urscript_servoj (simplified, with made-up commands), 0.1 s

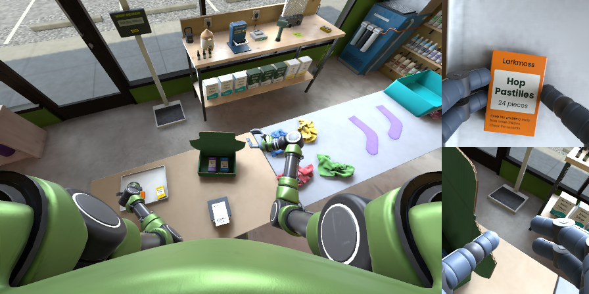R joints 18 6 92 59 -106 -3, 583 -172 1085, 68 62 -39, 73 -58 35, 29, tips 0 -24 145, 12 22 146, -12 23 146. L joints 53 -10 82 24 -33 122, 301 527 825, -8 26 -96, 96 28 0, 43, tips 0 30 145, 12 -30 147, -12 -31 147. Torso joints 817. Base. Head 0 60. Camera 99 0 1806, 50 0 -87, 0 -100 0
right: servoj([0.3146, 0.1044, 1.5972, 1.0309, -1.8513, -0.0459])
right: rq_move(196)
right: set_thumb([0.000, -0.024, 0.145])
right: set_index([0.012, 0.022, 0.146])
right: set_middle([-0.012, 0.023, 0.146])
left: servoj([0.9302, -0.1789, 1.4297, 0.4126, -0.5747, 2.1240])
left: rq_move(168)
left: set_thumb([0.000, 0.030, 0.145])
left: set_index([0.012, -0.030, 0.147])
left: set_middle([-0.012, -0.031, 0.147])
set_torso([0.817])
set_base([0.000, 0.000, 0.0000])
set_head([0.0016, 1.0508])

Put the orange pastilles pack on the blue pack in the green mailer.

left: servoj([0.9284, -0.1973, 1.4954, 0.3847, -0.6167, 2.1587])
left: rq_move(197)
left: set_thumb([0.000, 0.022, 0.143])
left: set_index([0.012, -0.022, 0.145])
left: set_middle([-0.012, -0.025, 0.145])
set_base([0.000, 0.000, 0.0001])
